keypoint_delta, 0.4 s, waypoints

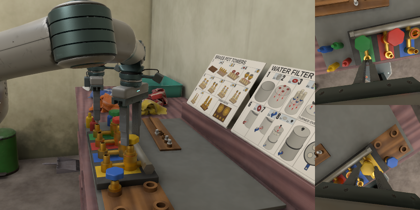R -71 321 826, 0 100 0, -47 0 -88, 50. L -229 338 1098, 0 100 1, 24 1 -97, 13. Base. Camera 1277, 1 25 97, 100 -4 0

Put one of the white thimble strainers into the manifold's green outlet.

R500502500529500438472500561 L500500500499500505502500495 B500500500
